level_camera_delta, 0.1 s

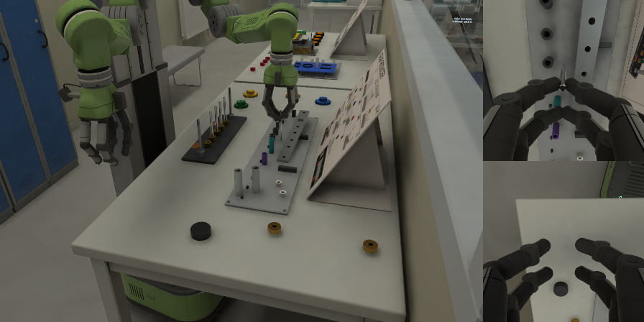R -279 379 716, 0 100 0, 27 0 96, 26, tips 18 -21 147, 18 21 147, -18 21 147, -18 -21 147. L 99 438 1045, 0 100 0, 95 0 -30, 3, tips 18 8 147, 18 -11 147, -18 -6 146, -18 5 146. Base. Camera 544, -1 49 87, 100 3 0

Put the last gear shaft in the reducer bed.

R500500500500500500499t500500500i500500500m500500500r500500500 L490480499500500500497t500490496i500517493m500511494r500489495
